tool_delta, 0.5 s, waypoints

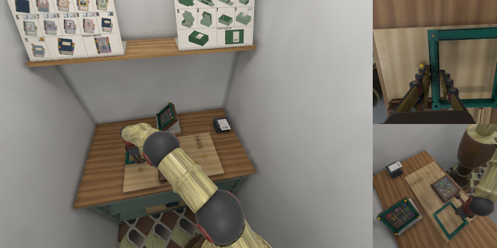R -305 895 494, 0 100 -1, -19 0 98, 21. Base. Camera 988, 0 74 67, 100 -1 0

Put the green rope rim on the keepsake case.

R344400472500499500489
